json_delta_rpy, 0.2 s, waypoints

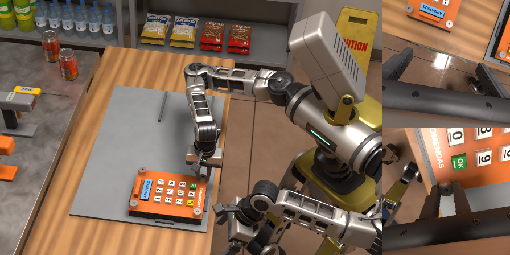R 346 -241 67, 0 0 -100, 72 -70 0, 23. L 540 64 234, 33 -27 -90, -64 -77 0, 110. Base. Camera 1147 654 1472, -45 -55 -70, -79 61 3

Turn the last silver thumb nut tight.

{"right": {"position": {"x": 0.7, "y": 0.5, "z": 0.0}, "rotation": {"roll": 0.4, "pitch": -0.3, "yaw": -29.0}, "grip": 0.16}, "left": {"position": {"x": 0.2, "y": 0.1, "z": -0.4}}, "base": {"forward": -0.2, "left": 0.0, "turn_left": 0.0}}
